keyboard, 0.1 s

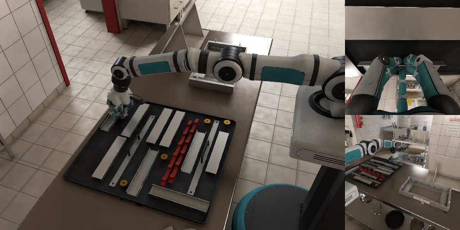R -273 911 977, -22 97 6, -94 -19 -28, 19, tips 0 -17 146, 17 -6 147, 10 15 147, -11 15 146, -17 -6 147. Base. Camera 933, -3 69 72, 100 4 0

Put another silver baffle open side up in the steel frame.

> d5 s2 l1
